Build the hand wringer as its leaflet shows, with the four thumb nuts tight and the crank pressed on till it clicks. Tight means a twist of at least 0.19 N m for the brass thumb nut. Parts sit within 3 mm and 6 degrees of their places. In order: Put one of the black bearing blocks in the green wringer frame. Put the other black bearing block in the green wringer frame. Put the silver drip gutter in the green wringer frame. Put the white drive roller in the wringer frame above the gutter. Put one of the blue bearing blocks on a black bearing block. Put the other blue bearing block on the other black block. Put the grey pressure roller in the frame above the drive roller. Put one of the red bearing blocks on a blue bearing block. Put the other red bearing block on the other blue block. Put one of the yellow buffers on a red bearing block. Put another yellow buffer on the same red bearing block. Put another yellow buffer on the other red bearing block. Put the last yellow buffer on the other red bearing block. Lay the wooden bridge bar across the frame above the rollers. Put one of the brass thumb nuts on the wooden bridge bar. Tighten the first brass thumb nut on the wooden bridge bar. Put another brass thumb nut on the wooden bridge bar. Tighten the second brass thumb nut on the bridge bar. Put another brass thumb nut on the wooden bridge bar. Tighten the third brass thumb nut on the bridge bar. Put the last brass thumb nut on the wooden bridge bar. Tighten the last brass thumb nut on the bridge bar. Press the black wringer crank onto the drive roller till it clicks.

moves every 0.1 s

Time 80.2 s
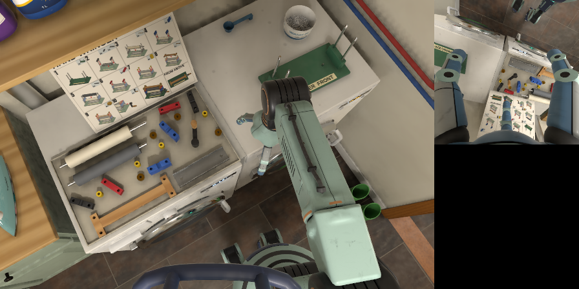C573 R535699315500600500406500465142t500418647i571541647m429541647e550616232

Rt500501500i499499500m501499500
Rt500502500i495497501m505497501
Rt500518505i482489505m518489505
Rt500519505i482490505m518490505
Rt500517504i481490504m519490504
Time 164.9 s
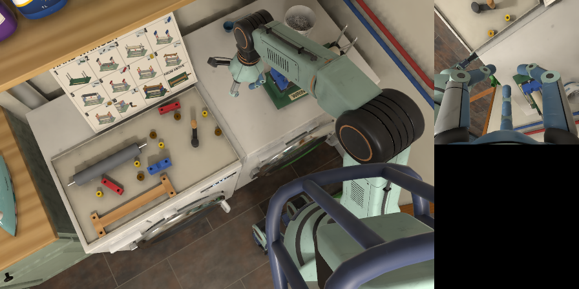C573 R520721363496600498550504587043t500470647i526515647m474515646e569627298

R459521471501483500500
R458522470500483500500
R459522471500483500500
R459522472501482501500
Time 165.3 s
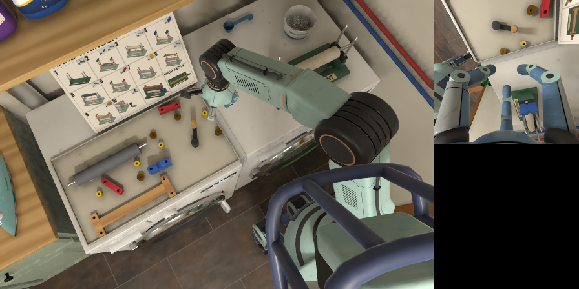C573 R502730350497600498526503597043t500470647i526515647m474515646e561630297

R459521472501482501500
R459521471501483500500
R459521471501483500500
R458521471500483500500
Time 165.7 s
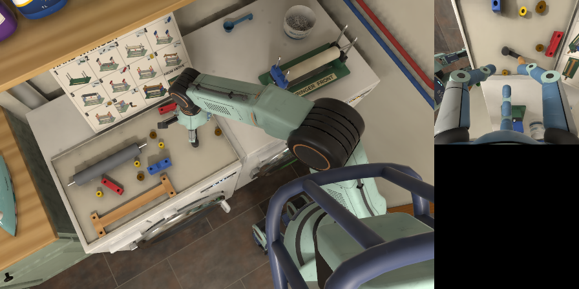C573 R484739338498600499499501600043t500470647i526515647m474515646e549635296

R458522471500482500500
R459521472501483500500
R459521471501483500500
R462521473500484500500
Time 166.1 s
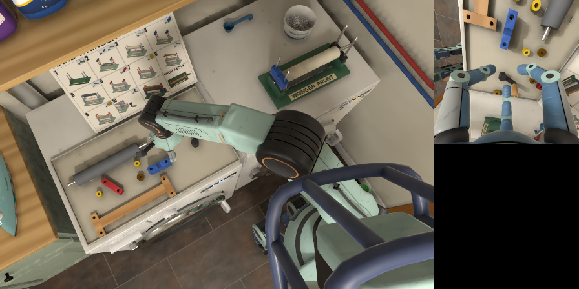C573 R468747327500600500476500597043t500470647i526515647m474515646e536644294

R466520476500485500500
R475518482500489500500
R483517488500493501500
R491512493500496501500
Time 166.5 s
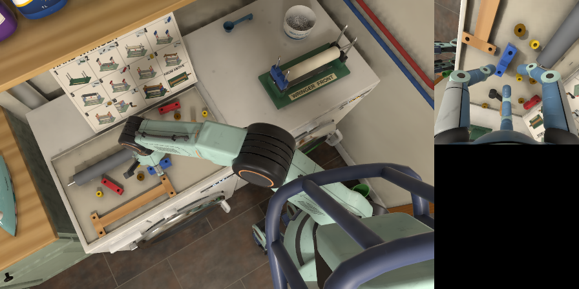C573 R454757317500600500457500590043t500470647i526515647m474515646e526652292

R497505498
hold
hold
hold
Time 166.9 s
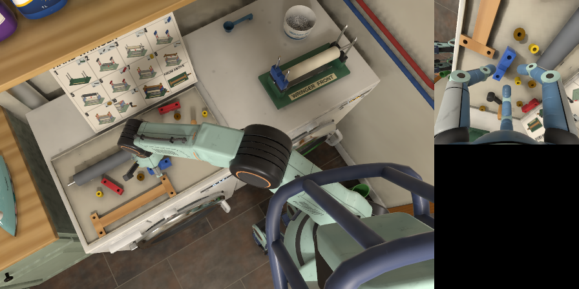C573 R453758316500600500456500590043t500470647i526515647m474515646e526653292

R500500500
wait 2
R502510500
R504520499
R504524499
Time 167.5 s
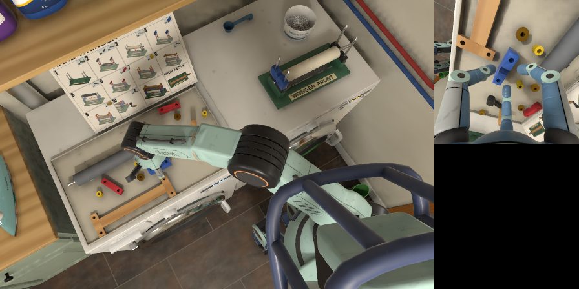C573 R454764316500600500456500590043t500470647i526515647m474515646e525654292

R501520500
R500516500500499500500
R500512500
R501507500
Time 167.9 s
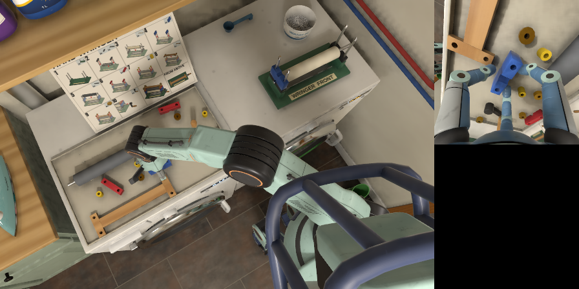C573 R455770316500600500455500589043t500470647i526515647m474515646e523657293

hold
R500500500
hold
Rt500506500i495497500m505497500
Rt500512500i490494500m510494500
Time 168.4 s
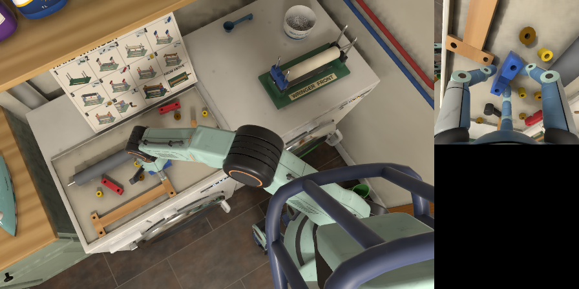C573 R455770316500600500455500589038t500473647i524514647m476514647e522658293

Rt500512500i490494500m510494500
Rt500502499i496498499m503498499
Rt500506496i491494495m509494495
Rt500513493i484490490m515490490
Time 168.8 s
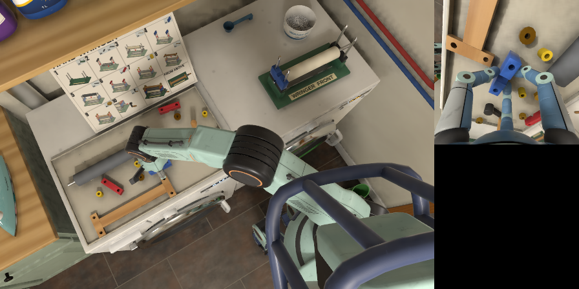C573 R455770316500600500455500589023t500478646i516510645m484511645e522658293

R501498501t500516492i484489490m516489490
R507486505500499500500t500516493i486489492m514489492
R515474510500496500500i489490493m511490493
R526471518500492499500i491490494m509490494
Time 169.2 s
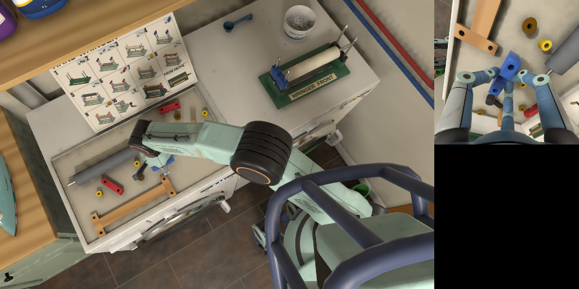C573 R458765318500600500452500588014t500479646i508509642m492510642e526653294

R535474524500489499500
R540476528500488499500
R542477529500487499500
R542478529500487499500
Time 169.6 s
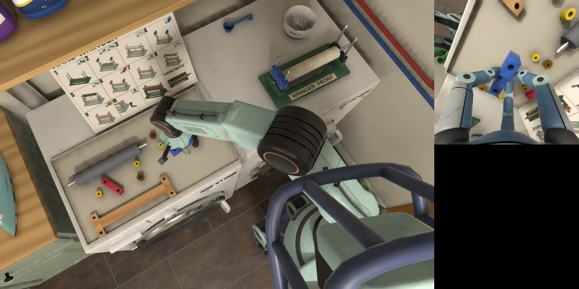C573 R477753331500600500436500577014t500479646i507509642m492510642e538643297

R542478529500487499500
R542479529500487498500
R542479529500487498500
R541479529500488499500
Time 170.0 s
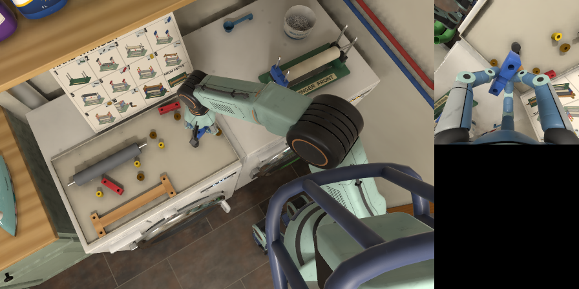C573 R495744344501600500422501563014t500479646i507509642m492510642e551635299

R542478528500488499500
R542478529500487498500
R542478529500487498500
R541479529500487499500i494490495
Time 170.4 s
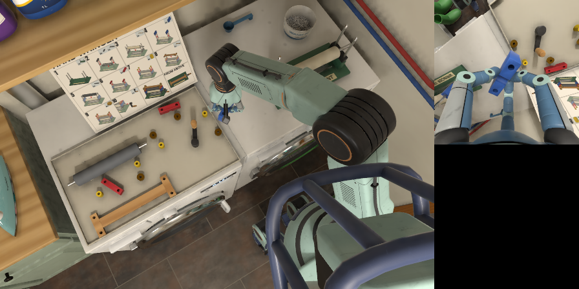C573 R511735355502600500413502549014t500479646i507509642m492510642e562630299

R542479529500487499500
R541479528500488498500
R541479528500487498500
R540479529500487499500
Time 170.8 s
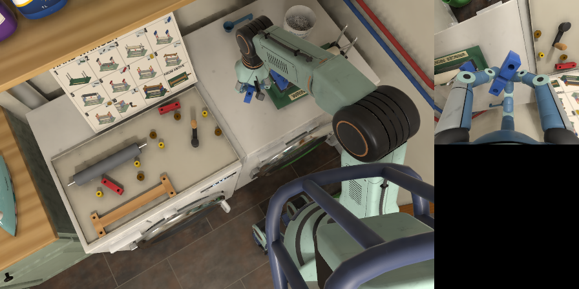C573 R529726367503600500405503531014t500479646i507509642m492510642e570628300

R541478529500487499500
R541478529500488499500
R541479529500488498500i494489494m507489494
R542481529500487498500
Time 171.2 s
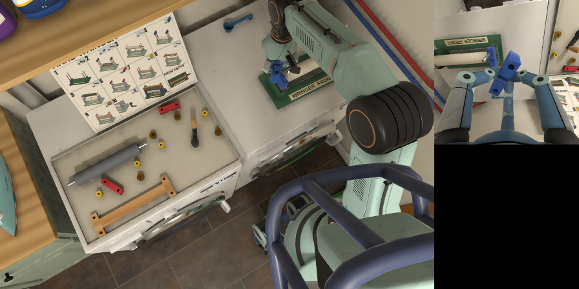C573 R549716381504600500401504510014t500479646i507509642m492509642e575627302

R543483530500487499500
R544487531500487499500
R544492530500487498500
R544498530500487498500
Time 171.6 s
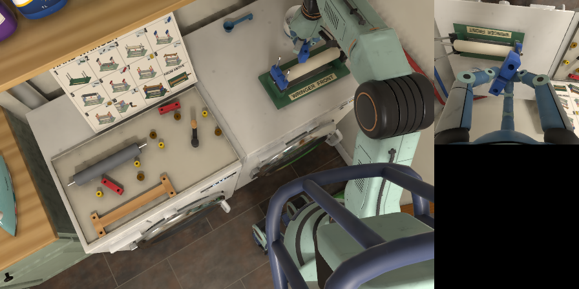C573 R569711395505600500401505490014t500479646i507509642m492509642e580630309

R544503531500488499500
R545505532500488499500
R544506531500487499500
R544506531500487499500
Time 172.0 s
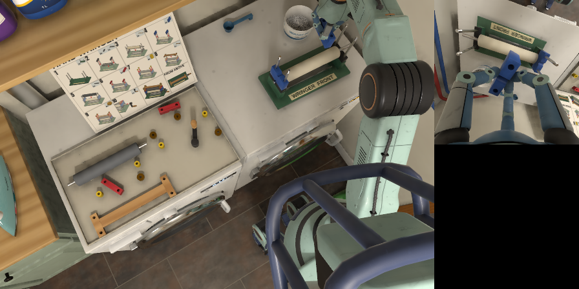C573 R586712407506600500404506473014t500479646i507509642m492509642e586637320

R543506530500488499500
R539506527500489499500
R534507523500490499500
R524508517500493499500
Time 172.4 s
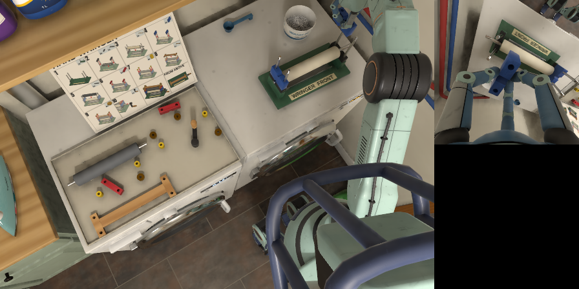C573 R605716419507600500410506456014t500479646i507509642m492509642e593647331

R516508511501496499500
R508505506
Rm507488494
hold
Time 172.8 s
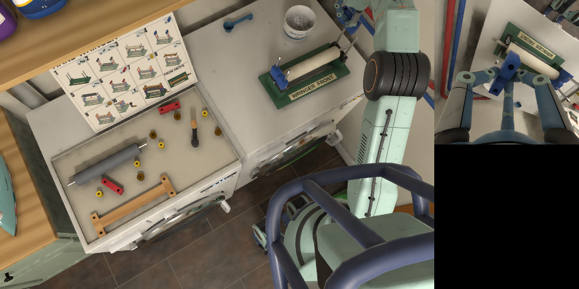C573 R608718422507600501412507454014t500479646i507509642m492509642e595650334

hold
hold
R507503498501500500500
R513506496502501499500
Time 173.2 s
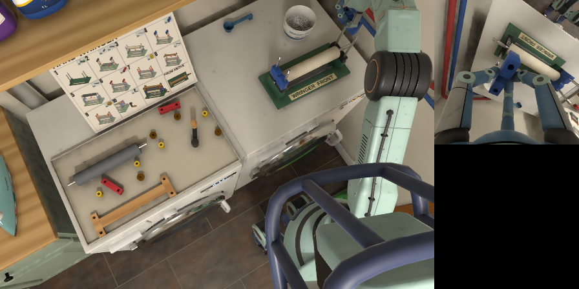C573 R610719421508600502411508454014t500478646i507509642m492509642e595650334

R515507495502501499500
R512506496502501500500
R509506498
R505506499501500500500
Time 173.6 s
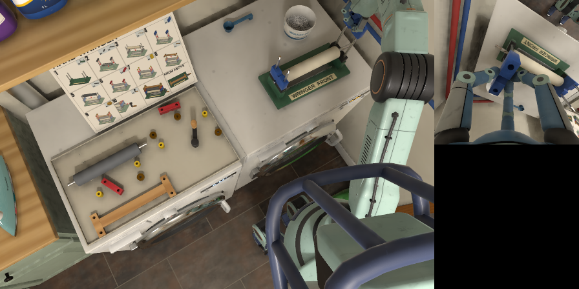C573 R614721420508600504411509455014t500478646i507509642m492509642e597647331

R502505499t500517492i495489495m506487493
R500503500
R500503500
R500506500
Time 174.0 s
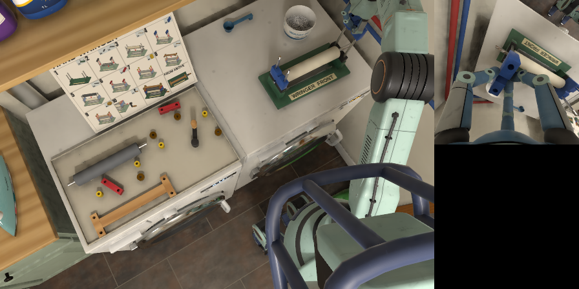C573 R615723420508600505411509455014t500478646i507509642m492509642e597647331

R500508500
R500509500
R500509500
R500509500
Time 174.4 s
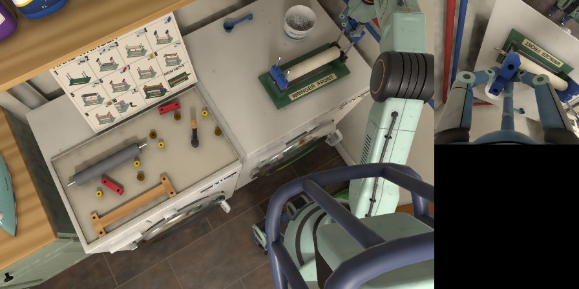C573 R615727420508600505411509455014t500478646i507509642m492509642e597648332

hold
hold
R500500500
hold
R500502500
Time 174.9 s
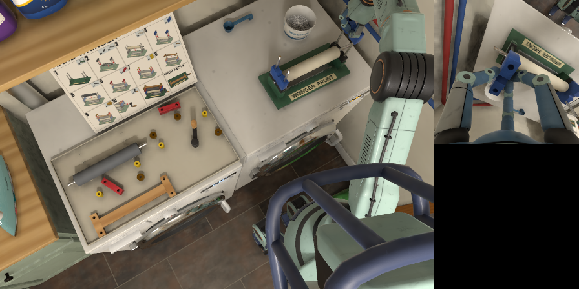C573 R615728420508600505411509455014t500478646i507509642m492509642e597648332

R500515500
R500529500
R500535501
R500535501
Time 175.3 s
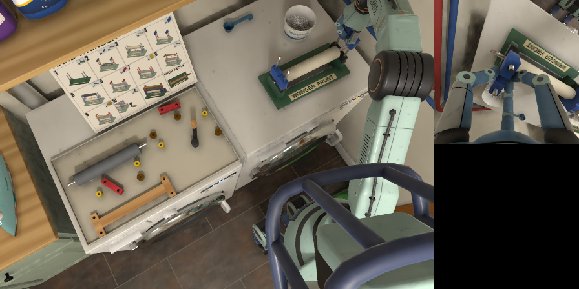C573 R615737420508600505411509455014t500478646i507509642m492509642e597651334

R500530500
R500525500
R501519500
R501514500
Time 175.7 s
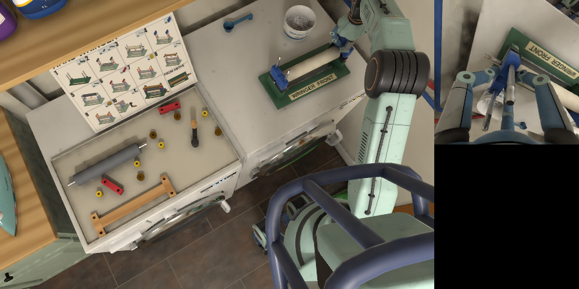C573 R615749420508600505411509455014t500478646i507509642m492509642e598654337

R500507500
Ri496488495m506486493
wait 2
Rt500509497i498495498m504494497
Rt500501500i499500500m501500500
Rt500498500i502501500m498501500
Rt500496500i504502500m496502500
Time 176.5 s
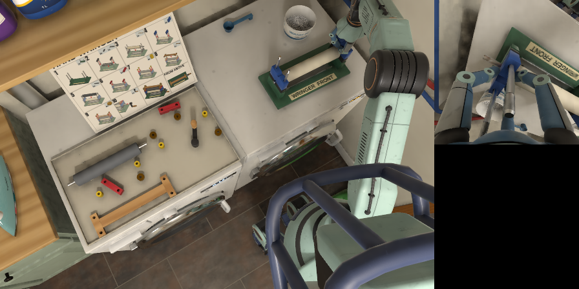C573 R615751420508600505411509455016t500477647i508510643m492510643e598655337

Rt500493499i511504501m489504501
Rt500493500i515505503m485505503
Rt500497500i512503503m488503503
Ri507502503m493501503
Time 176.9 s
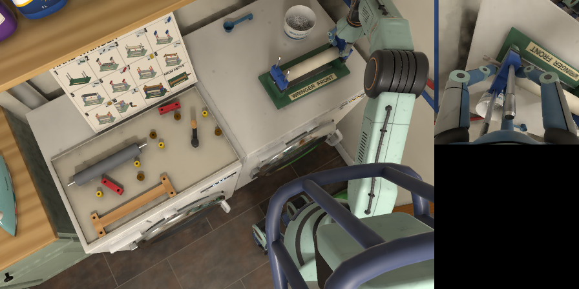C573 R615752420508600505411509455038t500470646i521514645m479514645e598655338

R500494500i503500502m497500502
R500483500t500501500i502500501m498500501
R501471500
R500463500
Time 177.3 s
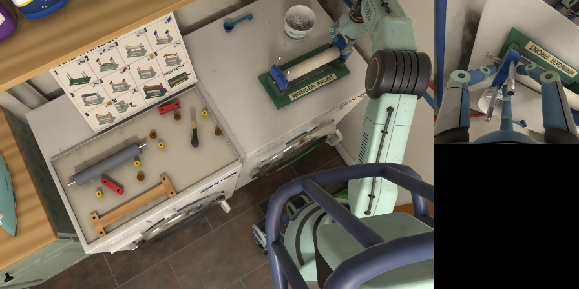C573 R615747420508600505411509455041t500471646i524514647m476514647e598652336

R500461500
R500461500
R500472500
R500487500
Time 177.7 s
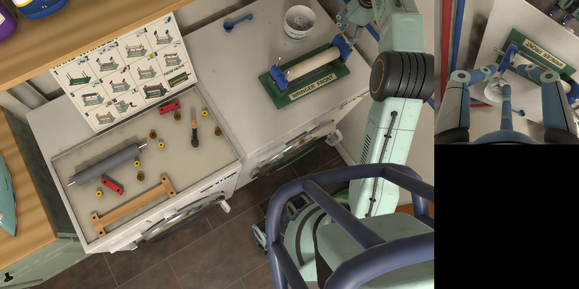C573 R615730420508600505411509455041t500471646i525514647m475514647e597648332

hold
hold
hold
hold
R492489497500503500500t500488500i511506500m489506500
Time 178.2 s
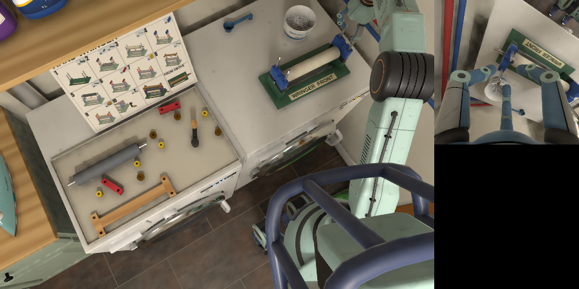C573 R615729420508600505411509455041t500471646i525514647m475514647e597648332

R483479494500506500500t500483500i515509500m485509500
R470479490501514501500
R459486486501521502500
R454490484500524503500
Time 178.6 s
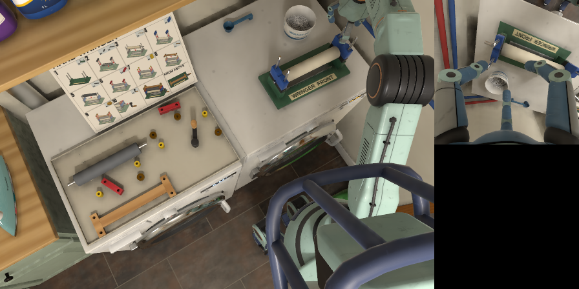C573 R603721416508600505404509474073t500455646i539523647m461523647e592643327

R453492484500525503500
R453493484500525503500
R452492484500525503500
R453493484500525502500
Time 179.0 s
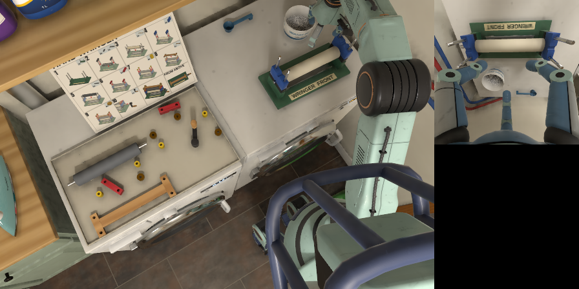C573 R582717409505600503401505511075t500454646i539523647m460523647e585638321

R452494484500526502500
R453499484500526503500
R455507485500525503500
R460520487499525502500
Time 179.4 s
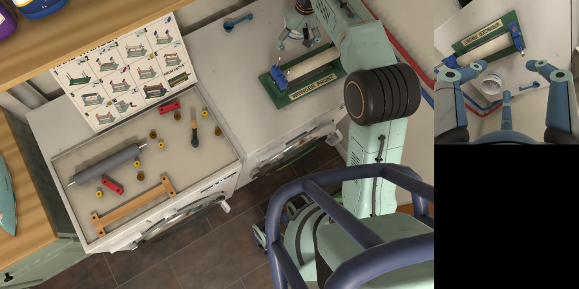C573 R561717402503600502412502548075t500454646i539523647m460523647e578636317

R467533489499525502500
R475542492500525502500
R481546494500524502500
R487546496500522502500
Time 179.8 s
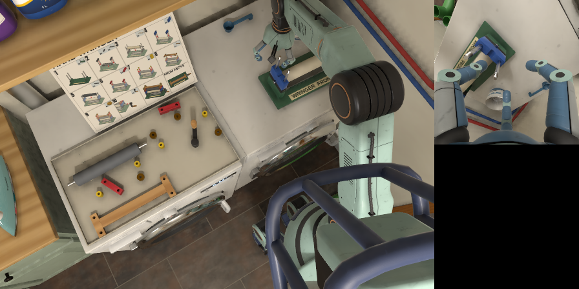C573 R549734398502600501436500577075t500454646i539523647m460523647e572640320

R491545497499518502500
R495538498500510501500
R498529500500503501500
R500516499
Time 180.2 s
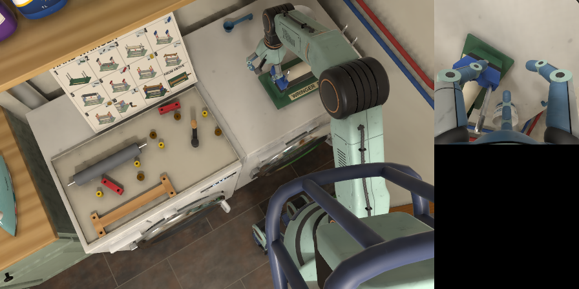C573 R547751397500600500450500587075t500454646i539523647m460523647e570645325

hold
hold
hold
hold
B500501500
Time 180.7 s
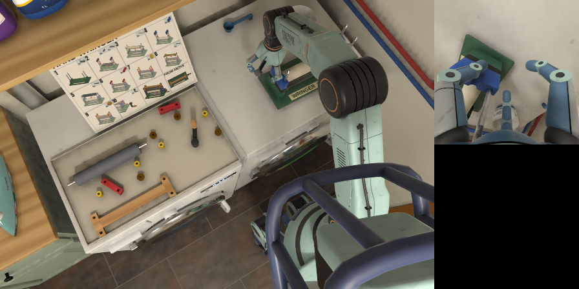C573 R547752397500600500450500587075t500454646i539523647m460523647e570645325

B500503500
B500506500
B500509500
B500511500
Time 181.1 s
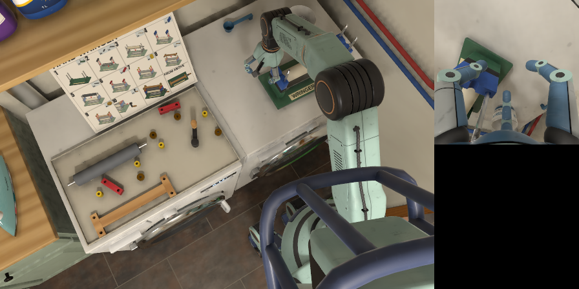C573 R545752395500600500450500587075t500454646i539523647m460523647e568645324

B500512500
B500514500
B500517500
B500520500
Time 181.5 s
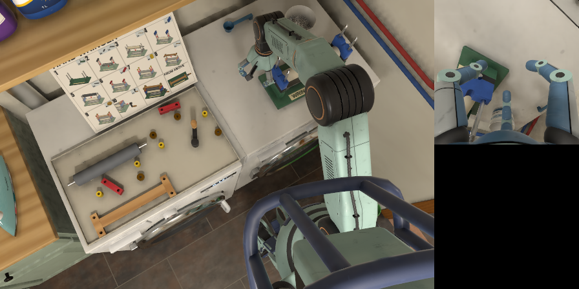C573 R540752392500600500450500587075t500454646i539523647m460523647e563645321

R499500500 B500522500
B500523500
B500524500
B500527500
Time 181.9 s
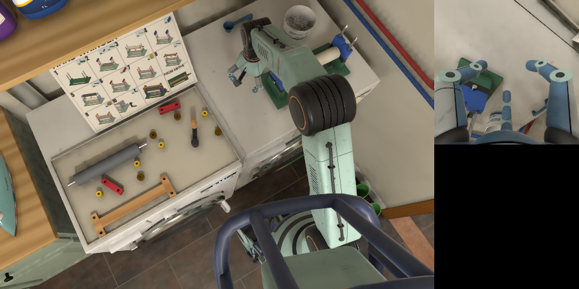C573 R531752387500600500450500587075t500454646i539523647m460523647e554645316

B501528500
B501530500
B500532500
B500533500
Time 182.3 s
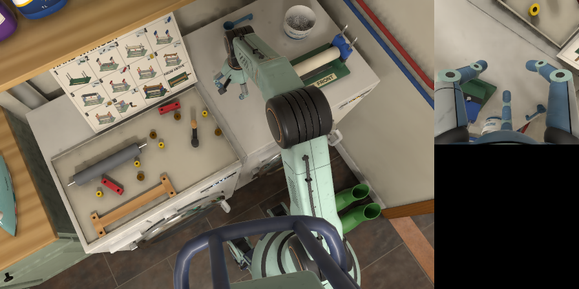C573 R518752380500600500450500587075t500454646i539523647m460523647e543645309

B500534500
B500536500
B500537501
B500538501
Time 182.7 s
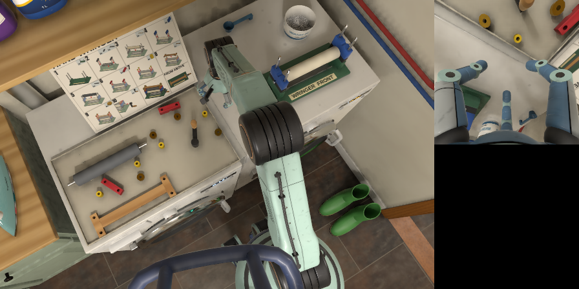C573 R504752372500600500450500587075t500454646i539523647m460523647e529645301

B500538500
B500538500
B501540500
B501540500
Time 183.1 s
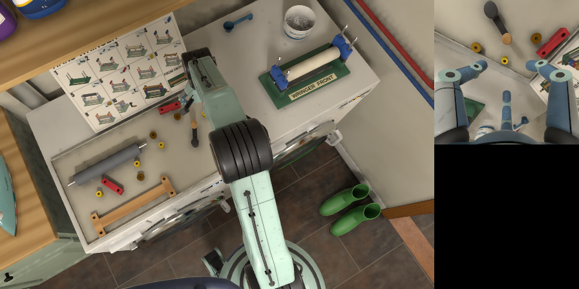C573 R490752363500600500450500587075t500454646i539523647m460523647e515645293

B500541500
B500541500
B500541500
B500540500
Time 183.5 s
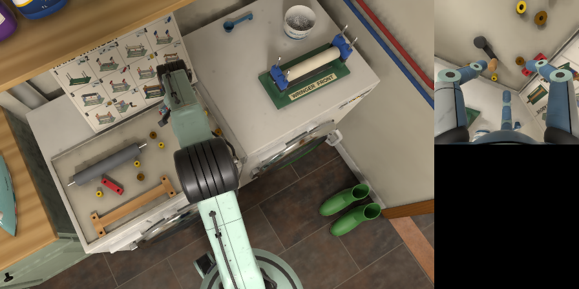C573 R474752354500600500450500587075t500454646i539523647m460523647e499645284

B500539500
B500539500
B500539500
B501538500
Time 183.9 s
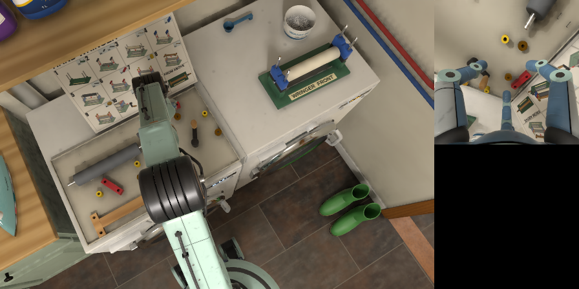C573 R460752345500600500450500587075t500454646i539523647m460523647e485645275

B501538500
B500537500
B500536500
B500534500
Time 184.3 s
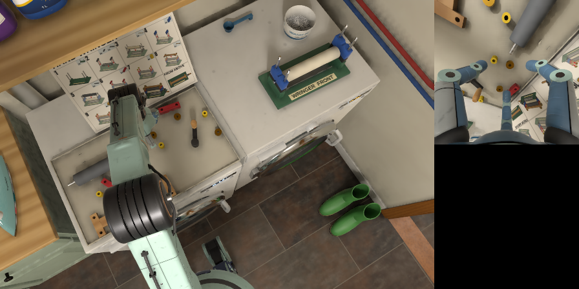C573 R446752337500600500450500587075t500454646i539523647m460523647e471645267

B500532500
B500531500
B500529500
B500528501
